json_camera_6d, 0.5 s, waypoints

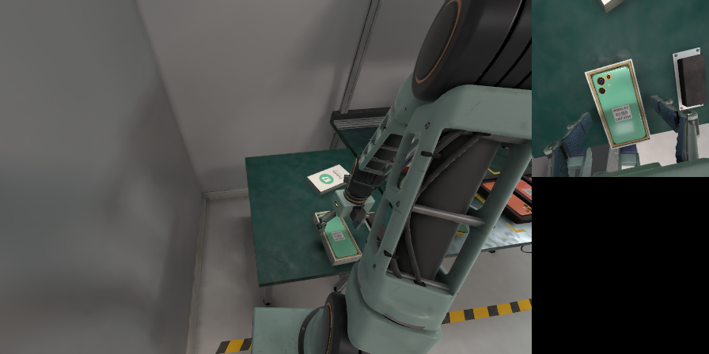R 252 179 696, 0 69 72, 98 -13 12, 119. Base. Camera 692, 0 -70 -72
{"arm": {"position": [0.252, 0.179, 0.696], "rotation": [-0.177, -0.708, 0.684, 0.984, -0.127, 0.123], "gripper": 0.119}, "base": [0.000, 0.000, 0.000]}

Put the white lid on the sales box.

{"arm": {"position": [0.273, 0.086, 0.777], "rotation": [0.346, -0.676, 0.650, 0.938, 0.251, -0.239], "gripper": 0.119}, "base": [0.000, 0.000, 0.000]}
